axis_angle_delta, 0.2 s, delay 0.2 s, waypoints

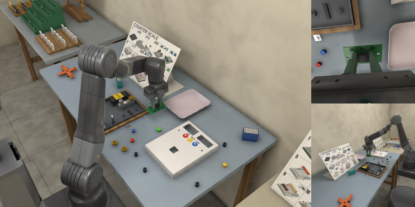R 538 176 91, 0 -1 -100, 100 -4 0, 27. Base. Camera -113 -708 1050, 45 61 -65, 80 -60 -1

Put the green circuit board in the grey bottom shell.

position: -7.0 9.0 -1.0; rotation: 0.26 0.05 -0.96 1.7; gripper: 0.0
base: 0.0 -0.1 0.0
